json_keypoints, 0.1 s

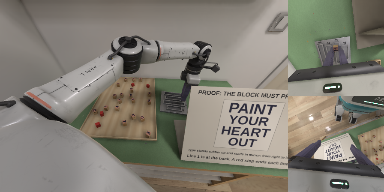R 343 -146 377, 0 0 -100, 0 100 0, 128. L 610 88 72, 0 -1 -100, -92 -40 0, 19. Base. Head 34 43. Camera 139 46 463, 61 41 -68, 56 -83 0
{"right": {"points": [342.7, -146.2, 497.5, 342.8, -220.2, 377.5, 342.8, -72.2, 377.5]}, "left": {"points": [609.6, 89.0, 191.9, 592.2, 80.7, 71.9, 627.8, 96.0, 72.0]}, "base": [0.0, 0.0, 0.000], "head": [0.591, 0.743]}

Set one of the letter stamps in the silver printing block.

{"left": {"points": [608.5, 89.2, 190.6, 599.6, 84.6, 70.5, 618.3, 92.6, 70.6]}, "head": [0.588, 0.742]}
